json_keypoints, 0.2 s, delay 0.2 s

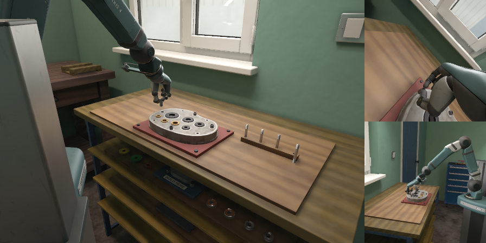R 422 -352 79, 0 0 -100, 69 -72 0, 1, tips 18 34 106, 19 56 108, 7 44 65. Base. Camera -421 -224 385, 88 -22 -41, -24 -97 1
{"arm": {"points": [421.4, -352.4, 198.9, 414.7, -344.7, 78.9, 429.1, -359.8, 79.0], "thumb": [17.7, 34.2, 106.2], "index": [19.1, 56.1, 107.6], "middle": [6.7, 43.9, 65.2]}, "base": [0.0, 0.0, 0.000]}

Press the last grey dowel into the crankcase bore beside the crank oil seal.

{"arm": {"points": [395.5, -353.9, 196.2, 389.3, -346.3, 76.2, 402.6, -361.2, 76.2], "thumb": [18.1, 36.5, 104.6], "index": [19.6, 52.8, 105.9], "middle": [6.6, 44.0, 65.0]}}
